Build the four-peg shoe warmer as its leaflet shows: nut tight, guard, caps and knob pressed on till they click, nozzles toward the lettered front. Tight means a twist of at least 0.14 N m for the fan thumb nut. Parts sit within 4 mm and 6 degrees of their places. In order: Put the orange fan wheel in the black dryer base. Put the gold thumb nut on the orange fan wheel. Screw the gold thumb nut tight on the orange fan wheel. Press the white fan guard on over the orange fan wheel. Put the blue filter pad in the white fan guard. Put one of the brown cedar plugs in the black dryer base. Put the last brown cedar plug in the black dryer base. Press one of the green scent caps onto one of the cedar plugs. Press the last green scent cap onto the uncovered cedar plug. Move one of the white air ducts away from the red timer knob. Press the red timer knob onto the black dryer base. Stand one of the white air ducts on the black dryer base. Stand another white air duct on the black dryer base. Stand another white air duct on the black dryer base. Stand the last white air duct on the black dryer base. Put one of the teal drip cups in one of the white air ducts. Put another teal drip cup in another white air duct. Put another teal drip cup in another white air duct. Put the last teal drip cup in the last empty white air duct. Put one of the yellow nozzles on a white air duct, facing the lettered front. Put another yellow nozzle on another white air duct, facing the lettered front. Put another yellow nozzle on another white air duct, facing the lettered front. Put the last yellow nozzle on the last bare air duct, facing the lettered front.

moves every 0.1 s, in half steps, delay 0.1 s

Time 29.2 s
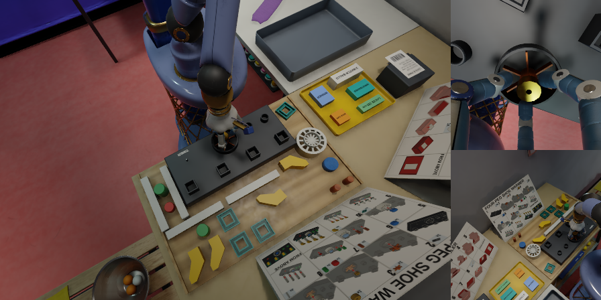C567 R487656330501600496413499451034t500475647i522512646m478512647e498536389

R500500500499392504500
R500498498498392502500
R498498500498390502500
R500498500497392505500
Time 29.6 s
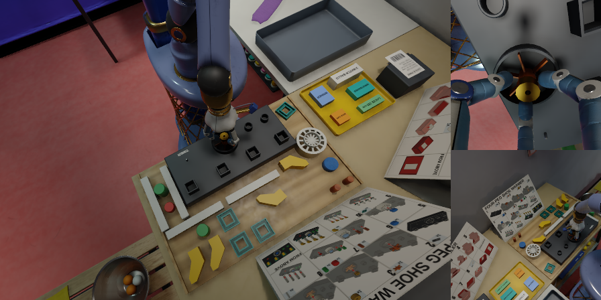C567 R487656330501600497478497403034t500475647i522512646m478512647e488532386

R500500500497392505500
R500500500499392504500
R498500498499392504500
R500498500499390504500
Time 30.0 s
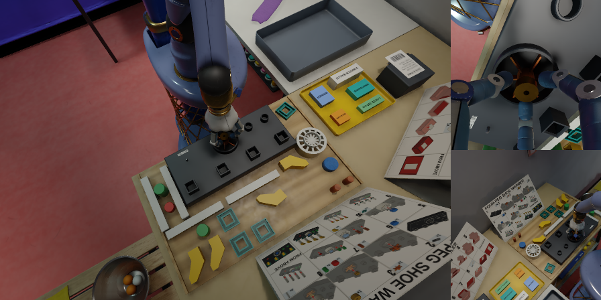C567 R487656330500600496556497417034t500475647i522512646m478512647e482531385

R500498500499392504500
R500500500499392504500
R498500500499390504500
R498500500499390504500
